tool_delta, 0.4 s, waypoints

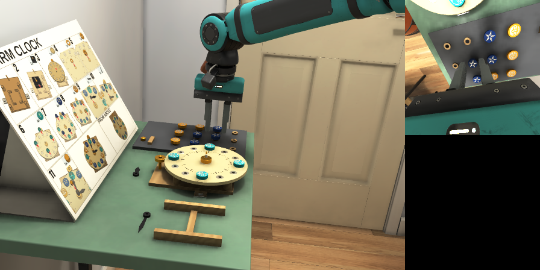R 56 394 990, -1 100 -1, -99 0 12, 28. Camera 439, 2 39 92, 100 -6 0

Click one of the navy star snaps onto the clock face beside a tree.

R494499504501499501500
